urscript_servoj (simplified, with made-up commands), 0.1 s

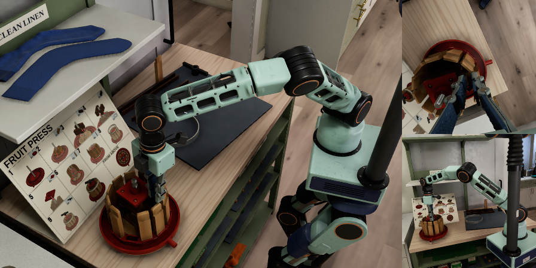R joints -61 44 -36 68 24 74 -37, 487 396 180, 3 0 -100, -90 45 -2, 14. Torso joints 386. Base. Camera 155 1094 1108, 21 -70 -68, -96 -28 0
servoj([-1.0674, 0.7690, -0.6284, 1.1926, 0.4265, 1.2876, -0.6399])
rq_move(229)
set_torso([0.386])
set_base([0.000, 0.000, 0.0000])

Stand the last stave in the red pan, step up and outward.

servoj([-1.0685, 0.6809, -0.6700, 1.3264, 0.3950, 1.2198, -0.6177])
set_base([0.000, 0.000, -0.0001])
